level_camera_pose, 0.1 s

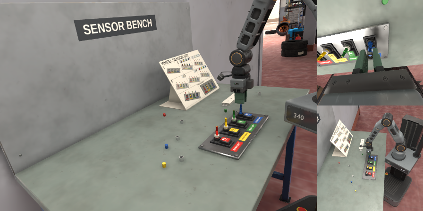R 320 341 875, 0 100 0, 64 0 76, 17. Base. Camera 435, -4 34 94, 99 13 0
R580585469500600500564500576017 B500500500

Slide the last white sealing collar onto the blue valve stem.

R580586469500600500564500577000
